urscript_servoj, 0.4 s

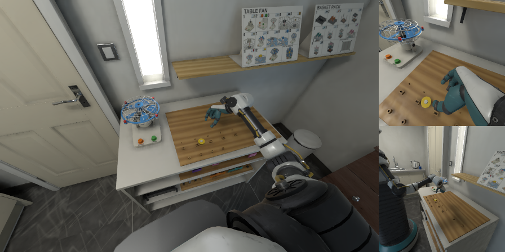R joints 16 45 93 68 -72 15, 498 -378 147, -8 49 -87, 99 -2 -11, 31, tips 15 15 124, 15 78 125, 7 44 74, -10 40 66, -21 39 60. Torso joints 385. Base. Head -26 47. Camera 71 -40 705, 60 -30 -74, -44 -90 0
servoj([0.2716, 0.7829, 1.6264, 1.1791, -1.2610, 0.2547])
rq_move(174)
set_thumb([0.015, 0.015, 0.124])
set_index([0.015, 0.078, 0.125])
set_middle([0.007, 0.044, 0.074])
set_ring([-0.010, 0.040, 0.066])
set_little([-0.021, 0.039, 0.060])
set_torso([0.385])
set_base([0.000, 0.000, 0.0000])
set_head([-0.4549, 0.8215])

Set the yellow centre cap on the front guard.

servoj([0.3620, 0.7054, 1.3391, 1.4952, -1.3703, -0.1855])
set_middle([0.006, 0.044, 0.074])
set_base([0.000, 0.000, -0.0001])
